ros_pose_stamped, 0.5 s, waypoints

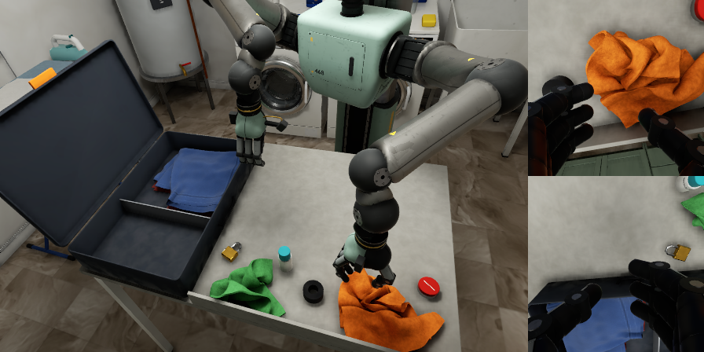R 518 7 261, 0 -1 -100, 92 39 0, 26, tips 0 -23 145, 23 21 147, 0 21 147, -23 21 146. L 596 392 147, -1 0 -100, -13 99 0, 44, tips 0 31 145, 23 -30 146, 0 -30 147, -23 -30 147. Base. Camera 974 529 853, -48 -53 -70, -67 74 -10
right_pose: {position: {x: 0.5181, y: 0.0068, z: 0.2606}, orientation: {x: 0.553, y: 0.833, z: -0.002, w: 0.004}}
right_gripper: {position: 0.0263}
right_thumb: {thumb_x: 0.0000, thumb_y: -0.0231, thumb_z: 0.1447}
right_index: {index_x: 0.0230, index_y: 0.0210, index_z: 0.1469}
right_middle: {middle_x: 0.0000, middle_y: 0.0210, middle_z: 0.1467}
right_ring: {ring_x: -0.0230, ring_y: 0.0210, ring_z: 0.1464}
left_pose: {position: {x: 0.5961, y: 0.3920, z: 0.1474}, orientation: {x: 0.064, y: -0.998, z: 0.000, w: 0.005}}
left_gripper: {position: 0.0437}
left_thumb: {thumb_x: 0.0000, thumb_y: 0.0314, thumb_z: 0.1452}
left_index: {index_x: 0.0230, index_y: -0.0300, index_z: 0.1464}
left_middle: {middle_x: 0.0000, middle_y: -0.0299, middle_z: 0.1467}
left_ring: {ring_x: -0.0230, ring_y: -0.0296, ring_z: 0.1465}
base: {forward: 0.0000, left: 0.0000, turn_left: 0.000}

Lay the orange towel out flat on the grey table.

right_pose: {position: {x: 0.5182, y: 0.0068, z: 0.2604}, orientation: {x: 0.553, y: 0.833, z: -0.002, w: 0.003}}
right_gripper: {position: 0.0265}
right_thumb: {thumb_x: 0.0000, thumb_y: -0.0235, thumb_z: 0.1452}
right_index: {index_x: 0.0230, index_y: 0.0218, index_z: 0.1470}
right_middle: {middle_x: 0.0000, middle_y: 0.0214, middle_z: 0.1467}
right_ring: {ring_x: -0.0230, ring_y: 0.0214, ring_z: 0.1466}
left_pose: {position: {x: 0.6303, y: 0.3996, z: 0.1216}, orientation: {x: 0.210, y: -0.978, z: -0.001, w: 0.003}}
left_gripper: {position: 0.0440}
left_thumb: {thumb_x: 0.0000, thumb_y: 0.0316, thumb_z: 0.1452}
left_index: {index_x: 0.0230, index_y: -0.0295, index_z: 0.1463}
left_middle: {middle_x: 0.0000, middle_y: -0.0294, middle_z: 0.1466}
left_ring: {ring_x: -0.0230, ring_y: -0.0296, ring_z: 0.1464}
base: {forward: -0.0001, left: -0.0002, turn_left: 0.000}
